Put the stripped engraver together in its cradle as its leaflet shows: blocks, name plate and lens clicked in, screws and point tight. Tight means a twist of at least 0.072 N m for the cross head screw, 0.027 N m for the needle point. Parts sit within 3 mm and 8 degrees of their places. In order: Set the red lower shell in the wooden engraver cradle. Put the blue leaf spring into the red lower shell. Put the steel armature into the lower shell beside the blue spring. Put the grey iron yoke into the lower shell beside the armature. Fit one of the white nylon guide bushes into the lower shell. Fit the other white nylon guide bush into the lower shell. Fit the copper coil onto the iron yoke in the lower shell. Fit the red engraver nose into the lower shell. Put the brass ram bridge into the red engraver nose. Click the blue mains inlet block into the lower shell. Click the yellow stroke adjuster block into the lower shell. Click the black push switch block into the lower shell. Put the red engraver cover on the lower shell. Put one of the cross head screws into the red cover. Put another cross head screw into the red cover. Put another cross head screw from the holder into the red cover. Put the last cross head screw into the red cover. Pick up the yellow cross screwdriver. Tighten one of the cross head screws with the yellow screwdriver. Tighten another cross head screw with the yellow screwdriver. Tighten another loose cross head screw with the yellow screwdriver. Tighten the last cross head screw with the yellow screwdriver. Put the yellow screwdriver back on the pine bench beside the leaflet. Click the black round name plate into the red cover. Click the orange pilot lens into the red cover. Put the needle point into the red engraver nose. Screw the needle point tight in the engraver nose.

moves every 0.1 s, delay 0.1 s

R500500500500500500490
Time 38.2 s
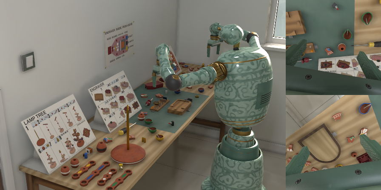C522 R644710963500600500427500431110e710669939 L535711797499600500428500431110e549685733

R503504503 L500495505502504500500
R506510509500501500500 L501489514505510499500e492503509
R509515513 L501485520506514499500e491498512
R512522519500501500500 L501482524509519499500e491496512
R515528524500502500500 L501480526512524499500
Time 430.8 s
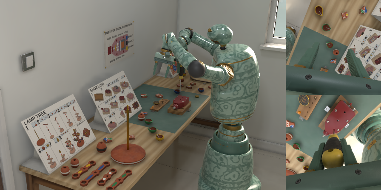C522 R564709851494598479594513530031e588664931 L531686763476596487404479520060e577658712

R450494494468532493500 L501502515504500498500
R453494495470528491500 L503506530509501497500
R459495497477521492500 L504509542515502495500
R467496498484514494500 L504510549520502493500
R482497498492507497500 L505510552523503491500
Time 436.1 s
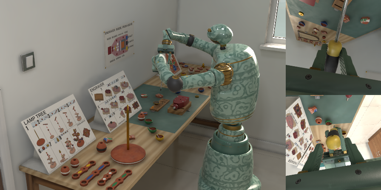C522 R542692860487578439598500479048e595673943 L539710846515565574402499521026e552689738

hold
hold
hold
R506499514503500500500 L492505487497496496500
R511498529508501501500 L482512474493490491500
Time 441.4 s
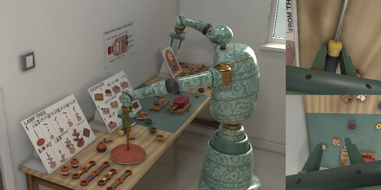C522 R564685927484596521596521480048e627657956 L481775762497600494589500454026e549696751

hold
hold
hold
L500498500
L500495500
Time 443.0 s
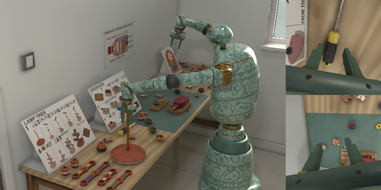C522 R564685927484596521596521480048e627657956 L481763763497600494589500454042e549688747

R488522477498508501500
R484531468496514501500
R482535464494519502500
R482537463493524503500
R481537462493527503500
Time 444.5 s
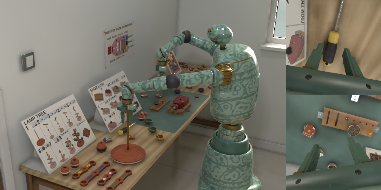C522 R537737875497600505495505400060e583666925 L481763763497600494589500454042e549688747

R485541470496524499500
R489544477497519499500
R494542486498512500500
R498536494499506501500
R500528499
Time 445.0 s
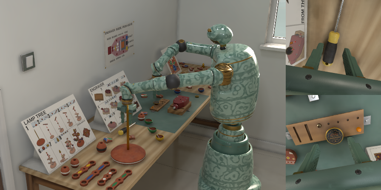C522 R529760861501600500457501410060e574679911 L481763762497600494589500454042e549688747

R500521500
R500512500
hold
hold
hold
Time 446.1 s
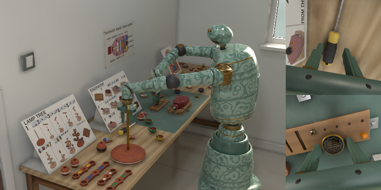C522 R529769861500600500455500411056e573685909 L481763763497600494589500454042e549688747

R501500500500500500497
R501500500500500500497
R500499500500500500497
R500499500500500500497
R501499500500500500497
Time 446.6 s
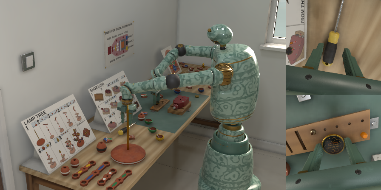C522 R529769861500600500455500411048e573686909 L481763763497600494589500454042e549688747

hold
R500499499500500501497
hold
R501499500499500500497
R501498500 L500497500
R500491500500500500500 L501483500499503500500
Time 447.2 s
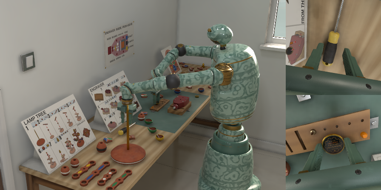C522 R529769861500600499455500411047e574685910 L481763763497600494589500454042e549688747

R501481500 L502468500499507500500
R503470499 L507459499499517500500
R506463499 L512457499498527500500e510473478
R516462496 L516461500498532500500e512473477
R528466494 L519466500497533499500e512481478
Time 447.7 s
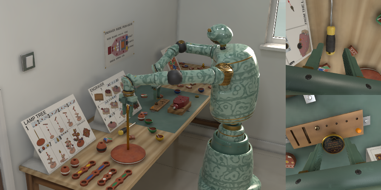C522 R530758861500600500455500411047e575678912 L483747762494600493575500434042e552678740

R539478491501501500500 L520471499497533499500e513486478
R546490489 L520474500497533499500
R550497488 L519475500496533499500
R549501489 L519476500496533498500
R546506490 L519477500496533498500
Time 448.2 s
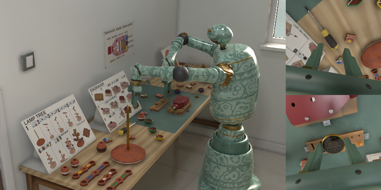C522 R553748855499600500454500411047e579664916 L494730763489599492517494402042e560669726

R541510491 L518478500495533498500
R533513492 L517478500495533499500
R524514494500500500500 L518478500495533498500
R514510497 L518478500494533498500
L518478501494533498500
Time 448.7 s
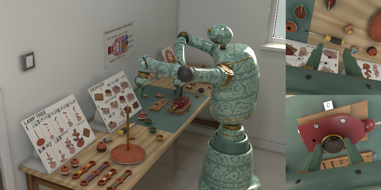C522 R570753851499600501454500411047e578664913 L503719763485598491462486409042e565667721

L518478501494533498500
L519477500493532498500
L519476500493532498500
L520475500493533497500
L521474501493532497500
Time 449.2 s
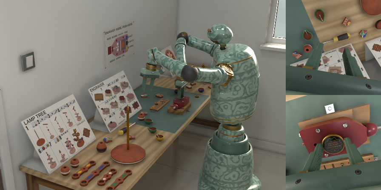C522 R571754851499600501454500411047e578664913 L514706763480597489414477455042e571665715

L523473501492532498500
L525470501492531498500
L526468501493529497500
L523471500494521498500
L519476500496513499500
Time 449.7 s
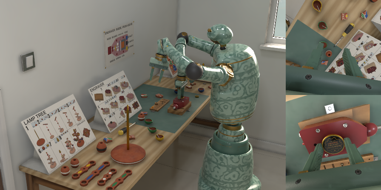C522 R571754851499600501454500411047e578664913 L525692763477596488403477507042e575661713

L512486500498506499500
hold
hold
L500500500500500499500
hold
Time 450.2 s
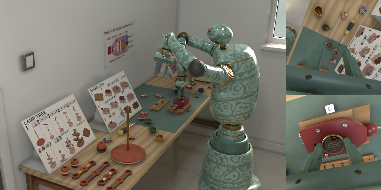C522 R571754851499600501454500411047e578664913 L531685763476596487404478520042e578657712

hold
R500501499
R500503499
R500503499
R500502500
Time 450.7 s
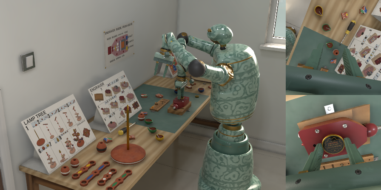C522 R571755850499600501454500411047e577665912 L531685763476596487404479520042e578657712

R501502500
R501503500
R501503500
R500502500
R500500500
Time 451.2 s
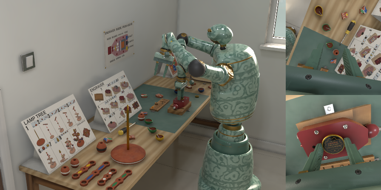C522 R571757850499600501454500411047e577666912 L531685763476596487404479520042e578657712

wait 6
R501500500
hold
hold
R502500500
hold
hold
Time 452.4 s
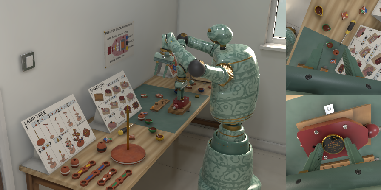C522 R571757850499600501454500411047e577666912 L531685763476596487404479520042e578657712

R500500500
R499501500
R499500501
hold
R500500501
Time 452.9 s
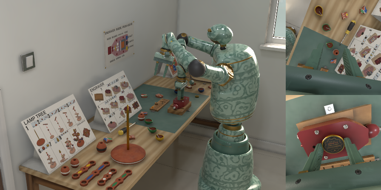C522 R571757851499600501454500411047e577666912 L531685763476596487404479520042e578657712

hold
R502500500
R502501500
hold
R501502499
hold
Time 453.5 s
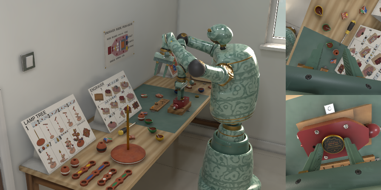C522 R571757851499600501454500411047e577666912 L530685763476596487404479520042e578657712

hold
hold
hold
R500500500500500500507
hold
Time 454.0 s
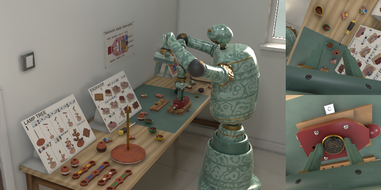C522 R571757851499600501454500411047e577666912 L531685763476596487404479520042e578657712

hold
R501496500
R501492500
R501493500
R500497500
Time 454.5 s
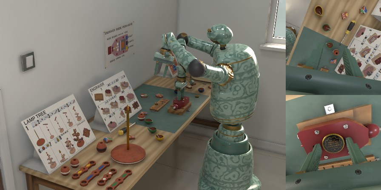C522 R571756850499600501454500411054e577665912 L531685763476596487404479520042e578657712

hold
hold
R501499500500500500460
R501499500500500500460
R500500500500500500461
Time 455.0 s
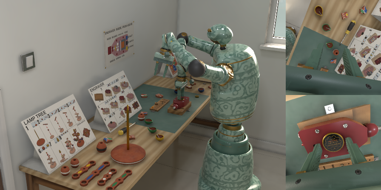C522 R571755850499600501454500411024e577665912 L531685763476596487404479520042e578657712

R500500500
hold
R501501500
R501504500
R500505500
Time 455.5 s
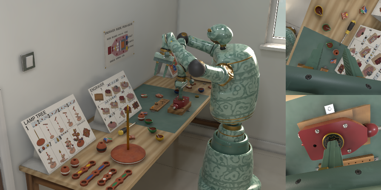C522 R571755850499600501454500411000e577665912 L531685763476596487404479520042e578657712

R500505500
R501504500
R501506500
R501507500
R501508501
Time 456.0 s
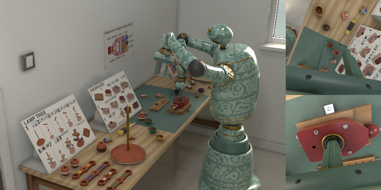C522 R571757850499600501454500411000e577666912 L531685763476596487404479520042e577657712

R501508501
hold
R501505500
R501501500
R501487500
R501469500
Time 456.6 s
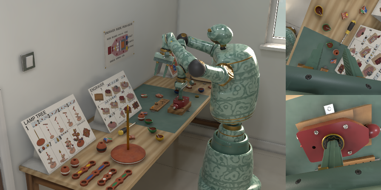C522 R571757850499600501454500411000e577666912 L531685763476596487404479520042e577657712

R501470500
R501486500
hold
hold
R485501499500494500524
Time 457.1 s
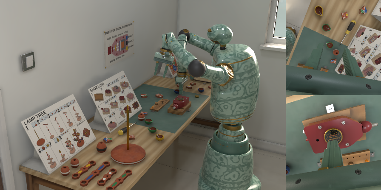C522 R571748850499600501454500411000e580659913 L530685763476596487404479520042e577657712

R469503497500487500500
R462504496500479499500
R461503496500472500500
R463502496500468500500
R466503496500467500500
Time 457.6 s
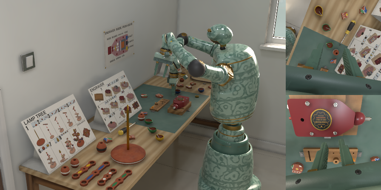C522 R556749849500600500482500402024e577667912 L530685763476596487404479520042e578657712

R467503496500467501500
R468502497500467501500
R469502497500467500500
R469503497500467500500
R468505496500467501500
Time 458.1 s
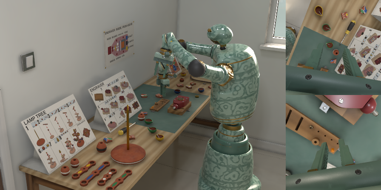C522 R536750847501600501548500412024e572680905 L531685763476596487404479520042e578657712

R468510496499467501500
R473521497499469501500
R480532498500472501500
R490536499500481501500
R497534499500491501500
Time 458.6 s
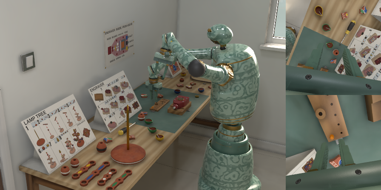C522 R523759846501600500586499448024e571692897 L530685763476596487404479520042e578657712

R500527499
R500519500
R500510500
hold
hold
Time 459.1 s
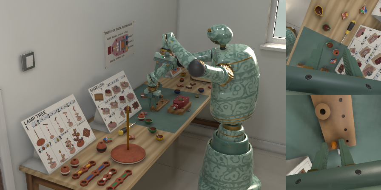C522 R522772846501600500589499455024e572701894 L530685763476596487404479520042e578657712

hold
R501500500500500501493
hold
R500499500500500500493
R500499500
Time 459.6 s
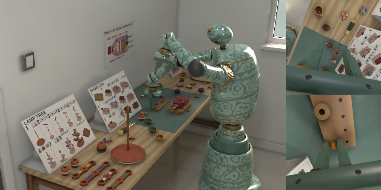C522 R522773846500600500589500455012e572701895 L531685763476596487404479520042e578657712

R501499500500500500496
hold
R500498500500500500496
R500490500
R501480500
